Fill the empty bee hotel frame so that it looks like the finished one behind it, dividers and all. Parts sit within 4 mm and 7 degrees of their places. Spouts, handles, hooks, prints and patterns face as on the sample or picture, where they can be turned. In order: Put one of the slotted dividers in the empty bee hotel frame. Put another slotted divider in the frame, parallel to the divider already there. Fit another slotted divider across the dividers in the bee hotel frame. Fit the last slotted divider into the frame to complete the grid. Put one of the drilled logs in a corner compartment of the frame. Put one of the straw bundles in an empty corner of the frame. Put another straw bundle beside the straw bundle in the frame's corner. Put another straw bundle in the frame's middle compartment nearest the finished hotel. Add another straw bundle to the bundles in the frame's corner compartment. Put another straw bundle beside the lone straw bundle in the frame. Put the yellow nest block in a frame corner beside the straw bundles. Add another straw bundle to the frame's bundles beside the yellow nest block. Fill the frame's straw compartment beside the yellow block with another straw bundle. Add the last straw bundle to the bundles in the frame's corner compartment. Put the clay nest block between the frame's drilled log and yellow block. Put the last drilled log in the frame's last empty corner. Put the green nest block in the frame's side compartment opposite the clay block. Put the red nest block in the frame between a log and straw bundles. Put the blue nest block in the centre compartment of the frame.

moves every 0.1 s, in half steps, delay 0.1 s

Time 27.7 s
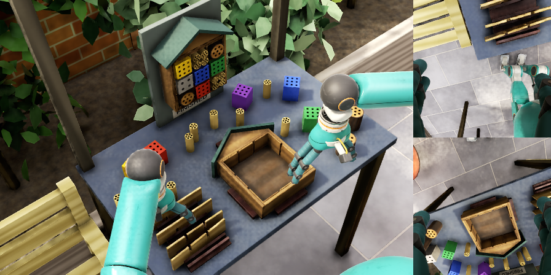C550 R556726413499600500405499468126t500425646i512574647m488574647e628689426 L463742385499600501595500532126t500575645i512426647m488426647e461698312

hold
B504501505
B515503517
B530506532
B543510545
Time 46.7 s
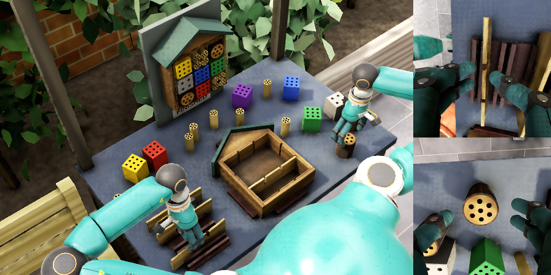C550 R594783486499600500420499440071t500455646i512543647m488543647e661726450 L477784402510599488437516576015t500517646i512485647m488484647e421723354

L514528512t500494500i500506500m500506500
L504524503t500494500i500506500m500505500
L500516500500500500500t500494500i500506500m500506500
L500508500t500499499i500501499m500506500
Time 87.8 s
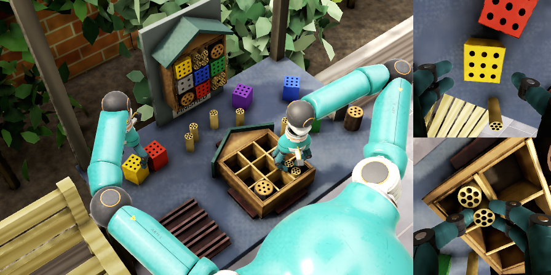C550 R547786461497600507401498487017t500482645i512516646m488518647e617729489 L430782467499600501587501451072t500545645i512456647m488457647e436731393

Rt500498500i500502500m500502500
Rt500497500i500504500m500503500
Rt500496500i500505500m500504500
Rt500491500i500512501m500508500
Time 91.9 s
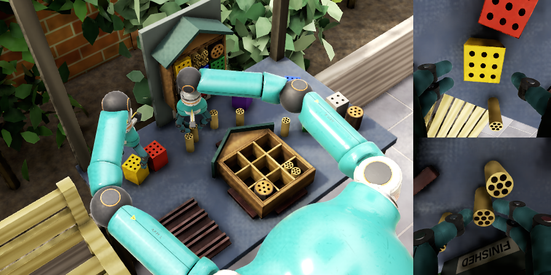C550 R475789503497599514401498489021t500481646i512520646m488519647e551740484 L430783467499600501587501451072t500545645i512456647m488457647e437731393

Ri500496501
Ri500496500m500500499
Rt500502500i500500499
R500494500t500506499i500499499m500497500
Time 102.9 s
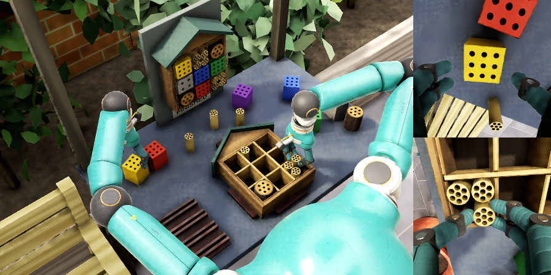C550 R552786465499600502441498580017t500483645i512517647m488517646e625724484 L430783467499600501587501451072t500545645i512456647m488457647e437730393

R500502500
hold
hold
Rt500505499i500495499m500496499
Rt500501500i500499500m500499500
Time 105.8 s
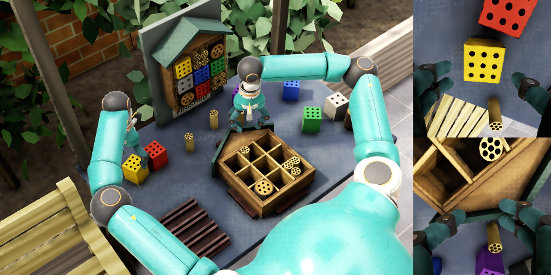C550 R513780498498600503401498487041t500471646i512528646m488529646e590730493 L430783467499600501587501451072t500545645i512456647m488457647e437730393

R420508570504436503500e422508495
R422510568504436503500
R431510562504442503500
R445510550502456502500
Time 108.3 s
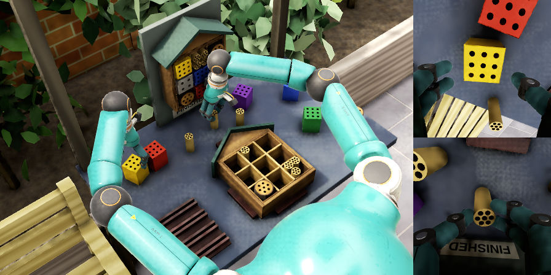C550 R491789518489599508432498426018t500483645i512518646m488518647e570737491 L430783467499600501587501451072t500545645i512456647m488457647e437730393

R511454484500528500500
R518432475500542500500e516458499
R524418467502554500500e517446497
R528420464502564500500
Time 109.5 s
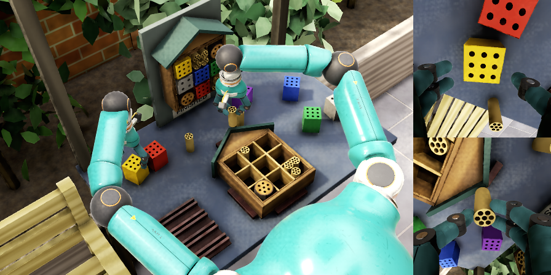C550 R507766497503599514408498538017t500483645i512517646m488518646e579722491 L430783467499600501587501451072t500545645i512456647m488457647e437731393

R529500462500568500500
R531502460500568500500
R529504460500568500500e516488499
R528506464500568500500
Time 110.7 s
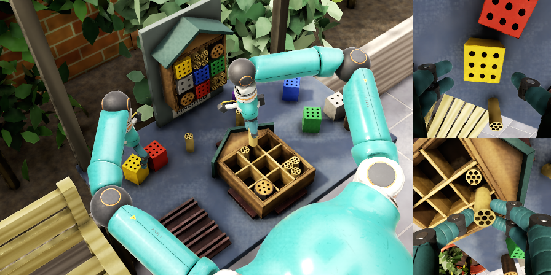C550 R520768480513599503487499599017t500483645i512517646m488518646e587719491 L430783467499600501587501451072t500545645i512456647m488457647e437730393

R500506500502502502500
R500512498501502504500
R500516498
R500520500
R500524502
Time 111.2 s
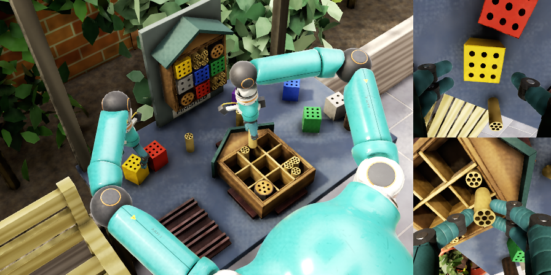C550 R520771479511599504488498599017t500483645i512517646m488518646e587720491 L430783467499600501587501451072t500545645i512456647m488457647e437730393

R500528500
R500532500
R500536500
R500538500
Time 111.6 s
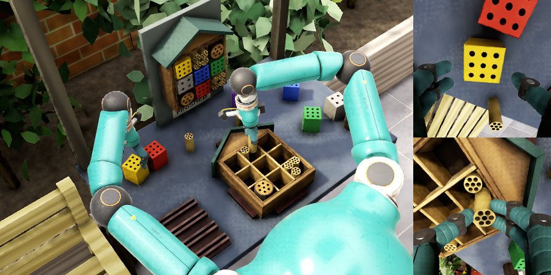C550 R520777480512599504488498599017t500483645i512517646m488518646e588723492 L430783467499600501587501451072t500545645i512456647m488457647e437730393

R500536500
R500530500e502508502
R500522500e502500500
R500512500
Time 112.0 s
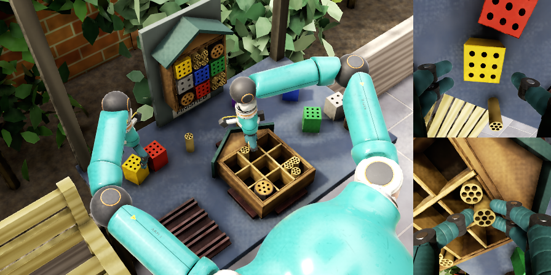C550 R520784480512599504488498599017t500483645i512517646m488518646e588726493 L430783467499600501587501451072t500545645i512456647m488457647e437730393

hold
hold
Rt500508497i500494498m500494498 L503506505500502500500t500496500i500504500m500504500
Rt500503499i500498499m500498499 L505516507500506500500t500495500i500505500m500505500
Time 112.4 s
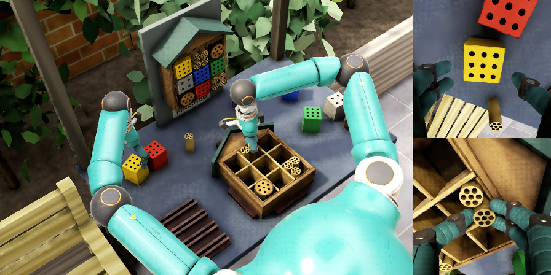C550 R520786480511599504488498599017t500483645i512517646m488518646e588726493 L430783468499600501587501451071t500545645i512456647m488457647e437730393

R500496502t500499500i500501500m500501500 L505524507t500495500m500505500
R500490502t500498500i500502500m500502500 L501526504500502500500t500495500i500505500m500505500
R500480502500496500500t500497500i500503500m500503500 L500522502500502500500t500495500i500505500m500505500
R499472506500488500500t500496500i500504500m500504500 L500516500t500495500i500505500m500505500
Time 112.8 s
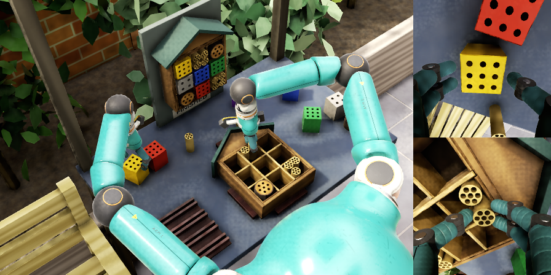C550 R520784480511599504488498599022t500481646i512519646m488520646e588726492 L431788469499600501586501449060t500539645i512462647m488463647e437732394

R495474515500472502500t500490500i500510500m500509500 Lt500495500i500505500m500505500
R496482526500454502500i500508500m500507500 Lt500495500i500505500m500505500
R496494534498442502500 L500500500t500499500i500505500m500501500
R494498537497434504500 Lt500497499i500503499m500503499
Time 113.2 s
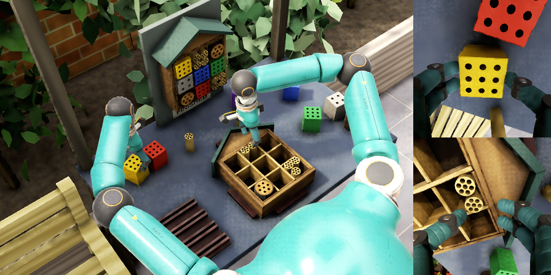C550 R520780484509599506462498592039t500472646i512527646m488527646e588725492 L431789469499600501586501448051t500535646i512466647m488466647e437733394

R492500539497432504500 Lt500490498i500507498m500508498
R494502539498430502500 Lt500483496i500512497m500513497
R494500539498428502500 L500492500t500481495i500513497m500514497
R494500539496430501500e508502499 L500478500t500481495i500514497
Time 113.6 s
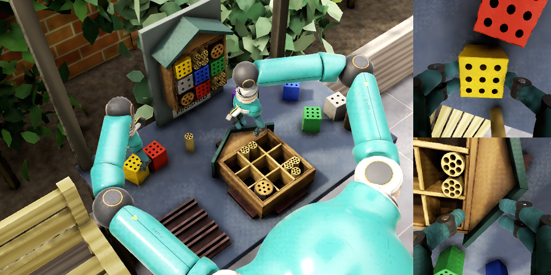C550 R518780494502600507417498555041t500470646i512528646m488528646e591728493 L431789469499600501586501448049t500533645i512468646m488468646e437733394

R494500539496430501500 L500450500m500514497
R494500539496430501500 L500426500
R494498539496430501500 L504412501
R494502537496430499500 L514418500498502500500
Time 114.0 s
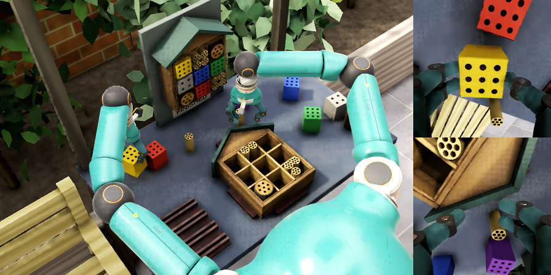C550 R516780502499600505401498512041t500470646i512528646m488528646e592728493 L431777469499600501586501448049t500533645i512468646m488468646e438729394

R492504539498430500500 L540440501498506500500
R492508539498430500500e484504501 L569468499500510500500
R492508539496428497500 L596488497500514500500
R494508537496430497500 L616496497500516500500
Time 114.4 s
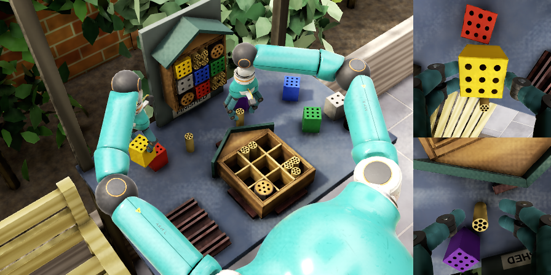C550 R514781512498600501411498453041t500470646i512528646m488528646e588731493 L446765469499600501582501442049t500533645i512468646m488468646e441722395

R494512534498438498500 L622502496500516500500
R495510530498448500500 L624498498500516500500
R495506519498464500500 L624498496500518498500e530488525
R498502510500482500500 L624500496500518498500e538488530
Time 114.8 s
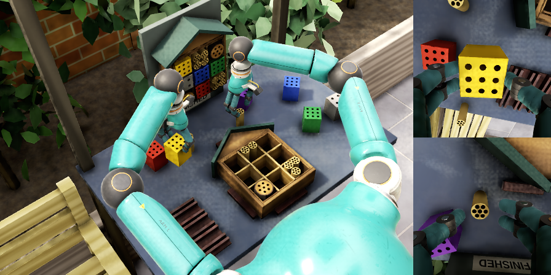C550 R513783517499600498434498425041t500470646i512528646m488528646e585733494 L470766468499600501574502433049t500533645i512468646m488468646e444721398

R500500502500492500500 L624502498500518500500e545492534
L622502498498518500500e553494537
R500500500 L610504498498516498500
L594504497500512498500
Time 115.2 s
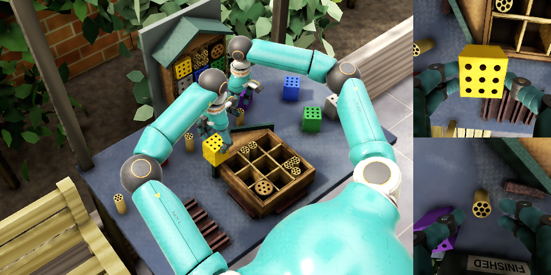C550 R513783518499600498438498421041t500470646i512528646m488528646e584734494 L497766468499600501565501424048t500533645i512468646m488468646e454719405

L563508498500508498500
L533506499
L510504500500502500500
hold
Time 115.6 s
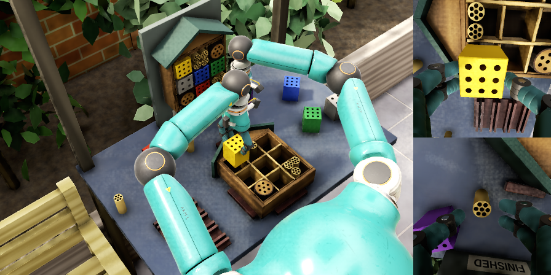C550 R513783518499600498438498421041t500470646i512528646m488528646e584734494 L509768467500600501561501420048t500533645i512468646m488468646e461719410

hold
L498506500
L496514497
L496518497
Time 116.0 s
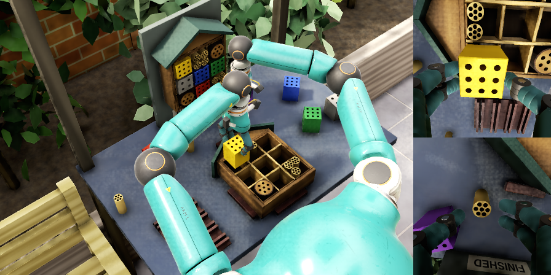C550 R513783518499600498438498421041t500470646i512528646m488528646e584734494 L509769467499600501560501420048t500533645i512468646m488468646e461719410

L498520500
L500524500
L500528500
L500532500
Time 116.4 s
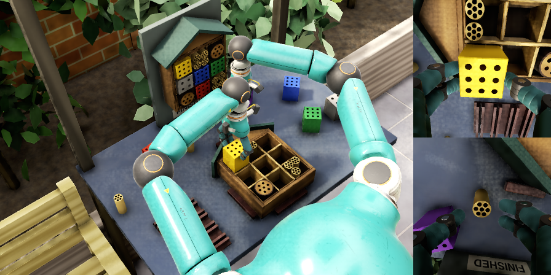C550 R513783518499600498438498421041t500470646i512528646m488528646e584734494 L508774467499600501560501420048t500533645i512468646m488468646e460721410

L500538500
L500540500
L500538500
L500530500
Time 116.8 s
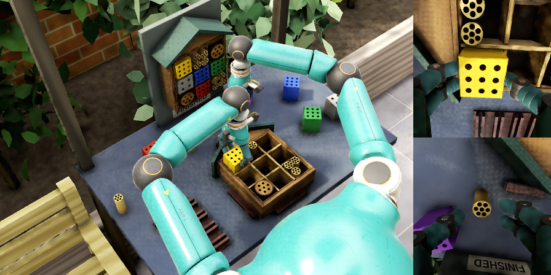C550 R513783518499600498438498421041t500470646i512528646m488528646e584734494 L508782467499600501560501420048t500533645i512468646m488468646e459726411

L500522498
hold
L500502500
hold
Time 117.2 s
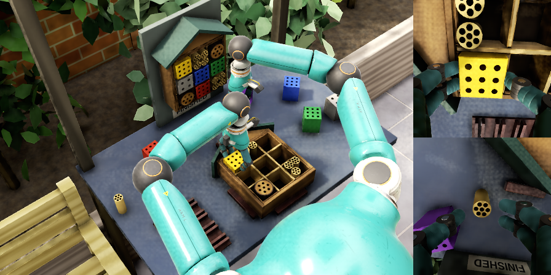C550 R513783518499600498438498421041t500470646i512528646m488528646e584734494 L508786467499600501560501420048t500533645i512468646m488468646e459728411

L500500500
Rt500505500i500496500m500496500 Lt500486497i500510498m500511498
R500506502500494500500m500495500 Lt500495499i500504499m500504499
R499514504500488500500t500505500i500496500 Lt500501500i500499500m500499500
R500522502500490500500t500505500i500496500m500495500 L500496500t500502500i500498500m500498500
R500524502502492500500t500505500i500496500m500495500 L498490500t500503500i500496500m500496500
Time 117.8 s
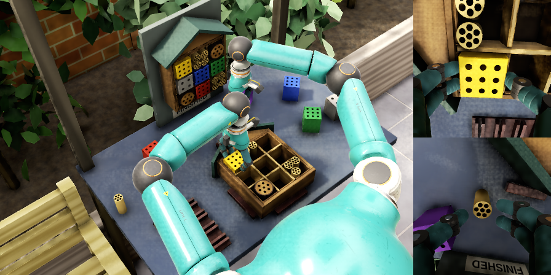C550 R513784519499600498442498419032t500475646i512525646m488524646e584735494 L508786467499600501560501420051t500535645i512467646m488467646e459729411

R500520502t500505500i500496500m500495500 L496478499t500503500i500496500m500496500
R502514500t500505500i500496500m500495500 L488472496500498500500t500505500i500495500m500495500
Rt500505500i500496500m500495500 L465476488500494500500
R500502500t500503500i500496500m500495500 L436484479500492500500
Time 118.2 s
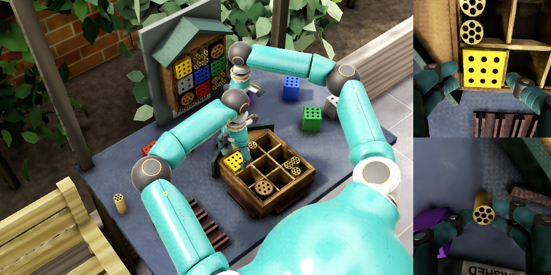C550 R513789519499600499445499417021t500481646i512520646m488519647e584737494 L507782467499600501561501421059t500538645i512463646m488463646e458726410

Rt500502499i500499500m500499500 L410492469500490500500e435492451
Rt500507497i500497499m500496498 L393498462500488500500e427494439
Rt500511496i500494498m500493497 L385500461500486500500e428500431
R500500500t500511496i500493498m500492497 L383502460498486500500e433504428
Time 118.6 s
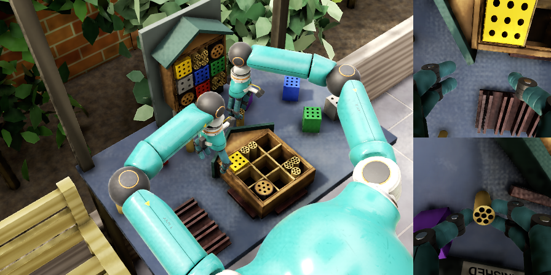C550 R513789519499600499445499417019t500482646i512519647m488518647e584736494 L489780460499600501567502425063t500541645i512461646m488461646e445725400

R500494500t500511496i500492497m500491497 L385500461498486500500e441506427
R500484500 L385500461500486500500e449502427
R500460498 L385504461500486502500
R501436494 L383506460500486502500
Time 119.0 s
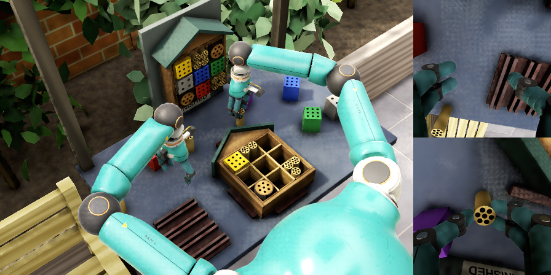C550 R513788519499600499445499417017t500483645i512518646m488517646e584736494 L463780451500600501574501433063t500541645i512461646m488461646e431726383

R506426477e507460495 L385508461500486500500
R511422455500502500500 L387508461500486500500
R520436428498504500500 L396508465500488502500
R525456407498506500500 L414508470500490502500
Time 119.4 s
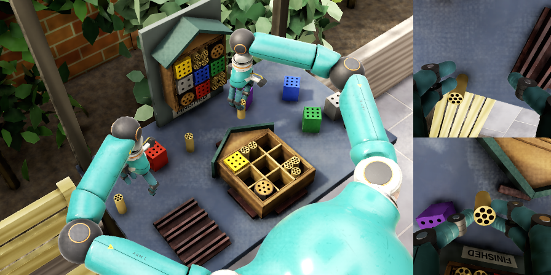C550 R514772513499600499444499417017t500483645i512518646m488517646e586728493 L437781442499600501581501442063t500541645i512461646m488461646e424728369

R527478397500506500500 L444506481
R528494393500504500500e539488496 L471502491500496500500
R529502399498504500500e531486495 L490500498
R525504407498506500500 L498500500
